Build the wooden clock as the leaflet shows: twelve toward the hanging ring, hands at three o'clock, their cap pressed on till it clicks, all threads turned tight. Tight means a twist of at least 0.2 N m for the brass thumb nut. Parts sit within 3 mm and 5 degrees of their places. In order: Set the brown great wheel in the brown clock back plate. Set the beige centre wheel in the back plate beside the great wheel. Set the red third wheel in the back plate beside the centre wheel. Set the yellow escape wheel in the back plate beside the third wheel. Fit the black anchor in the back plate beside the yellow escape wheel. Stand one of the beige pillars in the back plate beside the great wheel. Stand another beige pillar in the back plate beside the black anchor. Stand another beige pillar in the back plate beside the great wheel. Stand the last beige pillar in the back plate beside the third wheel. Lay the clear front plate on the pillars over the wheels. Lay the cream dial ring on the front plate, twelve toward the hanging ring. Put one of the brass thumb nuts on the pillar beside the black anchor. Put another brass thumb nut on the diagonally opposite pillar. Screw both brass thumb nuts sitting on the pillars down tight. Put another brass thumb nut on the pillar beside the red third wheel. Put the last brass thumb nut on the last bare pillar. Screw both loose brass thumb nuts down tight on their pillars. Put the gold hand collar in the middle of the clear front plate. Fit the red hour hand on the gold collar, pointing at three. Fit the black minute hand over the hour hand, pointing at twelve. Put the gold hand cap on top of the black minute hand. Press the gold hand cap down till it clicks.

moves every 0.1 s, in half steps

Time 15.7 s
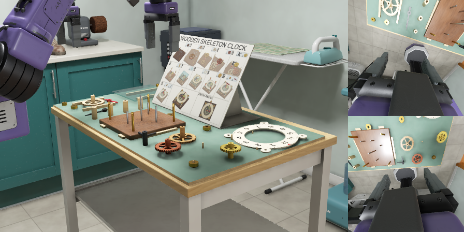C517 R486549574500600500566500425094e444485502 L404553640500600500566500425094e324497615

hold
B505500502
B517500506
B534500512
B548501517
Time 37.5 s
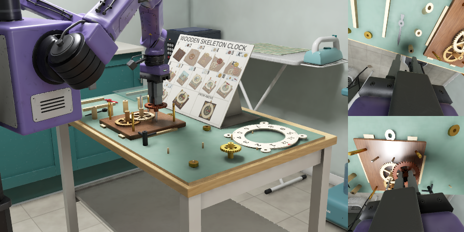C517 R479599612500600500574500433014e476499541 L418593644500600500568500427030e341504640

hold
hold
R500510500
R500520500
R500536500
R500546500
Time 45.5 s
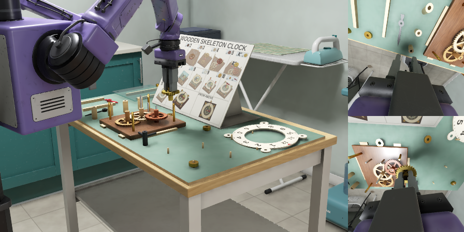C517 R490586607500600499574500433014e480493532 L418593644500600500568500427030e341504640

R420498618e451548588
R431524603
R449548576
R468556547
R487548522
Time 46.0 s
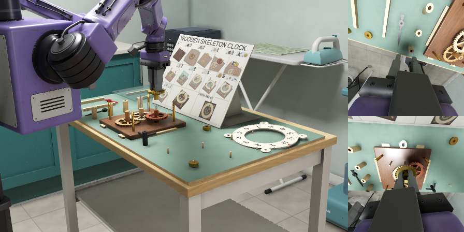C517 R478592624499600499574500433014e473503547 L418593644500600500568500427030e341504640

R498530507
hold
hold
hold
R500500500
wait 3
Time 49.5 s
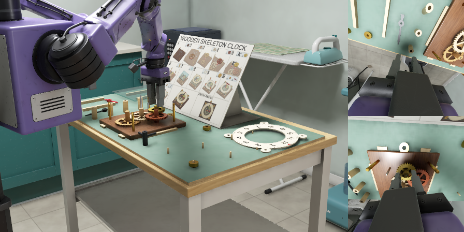C517 R478604625500600500574500433030e472509551 L418593644500600500568500427030e341504640

R496424476500452500500e519454460
R492432450500410500503e540450443
R489458420500386500500e556450427
R487482398500384500500e558452418
R485504380498390500500e559460412
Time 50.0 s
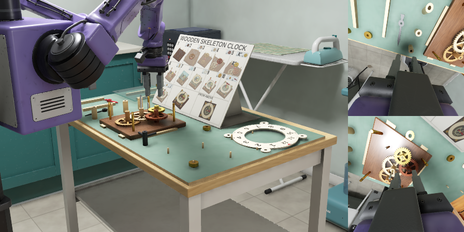C517 R477593615500600501597500476033e479500540 L418593644500600500568500427030e341504640

R481516373498396500500e558468410
R480522369498398499500e560478407
R480524367500400500503
R481526365500400500500
R482526366498400500500
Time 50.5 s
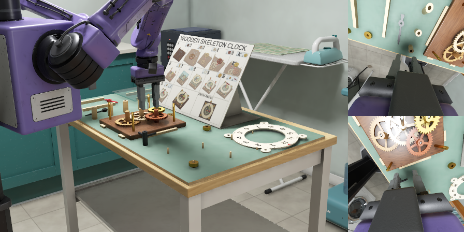C517 R474597591501600501591499542036e490495523 L418593644500600500568500427030e341504640

R481524373498406500500
R483524387498414499500e544514419
R486526417498432500500e535518442
R491528447498452500500e525520469
R496522474498472500500e514514490
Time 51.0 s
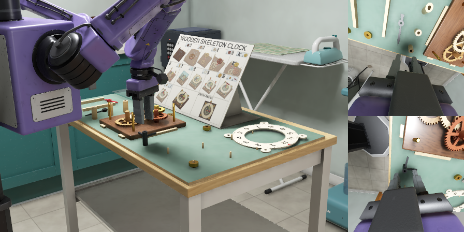C517 R471602571500600501555499583036e498497509 L418593644500600500568500427030e341504640

hold
hold
R500502498
hold
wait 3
R500508500
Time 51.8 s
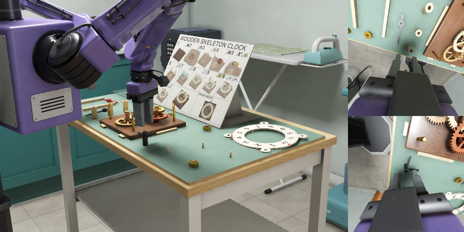C517 R471603570500600500552500585036e499498509 L418593644500600500568500427030e341504640

R500518500
R502534500
R502544500
R502544500500502500500
R500538500
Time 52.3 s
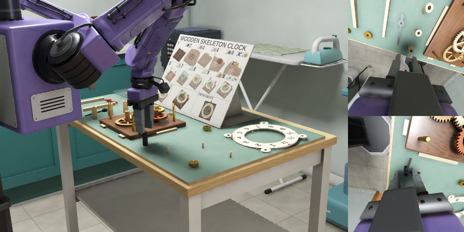C517 R471609570500600500552500585036e499500512 L418593644500600500568500427030e341504640

hold
R500512498500500500464
hold
hold
R500502500
R500498500
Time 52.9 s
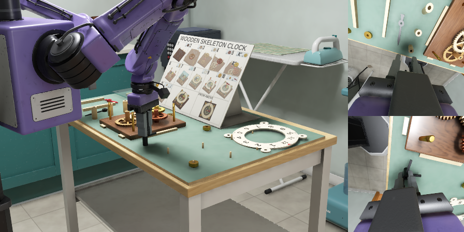C517 R471612570500600500553500585014e499501514 L418593644500600500568500427030e341504640

R500486500
R500470500e503490477
R500444500
R500428502500508500500
R506420517500548500500
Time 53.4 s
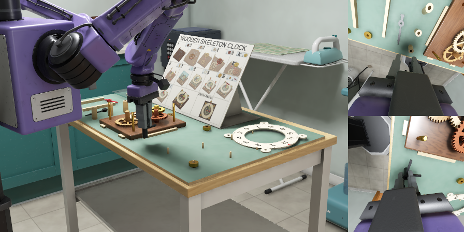C517 R471604570500600500554500584014e499499510 L418593644500600500568500427030e341504640

R511424538500592502500e458448498
R518440566500616502500e449454529
R523458587500618502500e449468554
R527474603500612500500e452484573
R531484612500606500500
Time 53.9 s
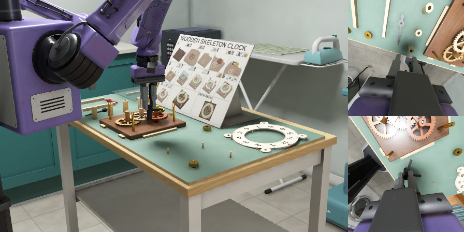C517 R475594583500600500596500529014e490491515 L418593644500600500568500427030e341504640

R526490617502606500500
R521492618502604500500
R511494621502604500500
R501494621502604500500
R490496620502604500500e438534593
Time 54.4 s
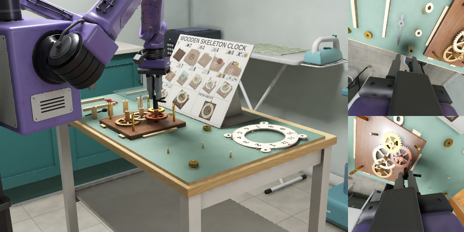C517 R478593606500600499592500461014e480493533 L418593644500600500568500427030e341504640

R482494620502604500500
R474494620502602500500
R469496619502602500500
R466496613502596500500e451574576
R467500601502590500500e471582565
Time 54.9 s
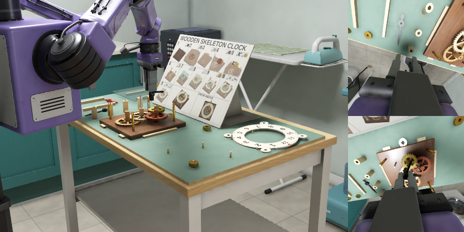C517 R473592628500600500549500413014e467503550 L418593644500600500568500427030e341504640

R474510572502572500500e492574545
R486520543500552500500e505558528
R496520519500530500500
hold
hold
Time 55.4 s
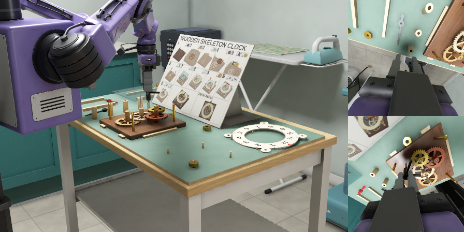C517 R471594636500600500522500402014e467514556 L418593644500600500568500427030e341504640

hold
hold
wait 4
R498504499502500500500
R497510497502500501500
R497514497
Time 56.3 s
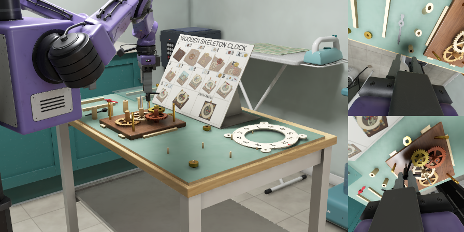C517 R471595636500600501521501402014e467514556 L418593644500600500568500427030e341504640

R500516498
R500516500
R500516500
hold
R500508500
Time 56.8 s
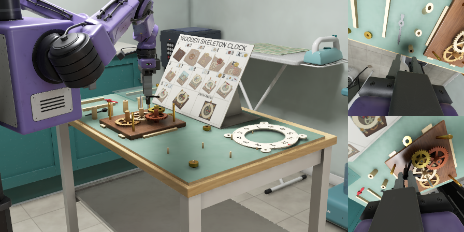C517 R471598636499600501521501402014e467515556 L418593644500600500568500427030e341504640

hold
hold
hold
R500510500
R500520500e508514500
R500536498e513524503
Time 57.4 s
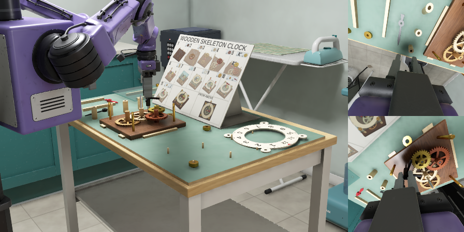C517 R470600635499600501522501402014e467515556 L418593644500600500568500427030e341504640

R500544500e514530505
R500546500e509528504
R500540500
R500526500
R500514500500500500516
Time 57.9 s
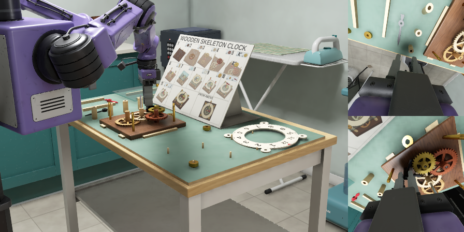C517 R470607636499600501521501402014e469520557 L418593644500600500568500427030e341504640

hold
hold
hold
R500498498
R500486498
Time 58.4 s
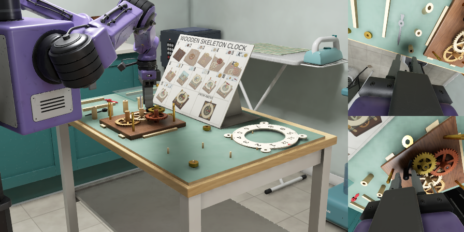C517 R470608635499600501522501402030e469521557 L418593644500600500568500427030e341504640

R500468500 L500498500
R500440500 L507488502
R502420493 L516480508500500500504
R511422454 L545490522
R521438410e538398429 L573508536500500500504e577506512
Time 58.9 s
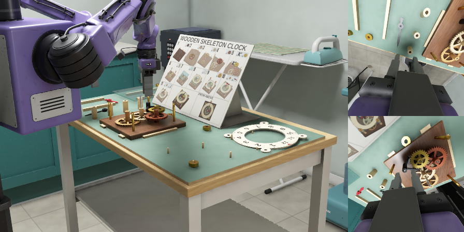C517 R471596633499600501522501402030e469514555 L421591646500600500568500427037e342503640

R529462374e550390408 L603528549e609520517
R533480356e549400397 L621540557e626532519
R532492352498500500500e545412396 L624546560e628542512
R529496351e538426396 L615546556500500500503e619548506
R528498351e534436395 L587544543
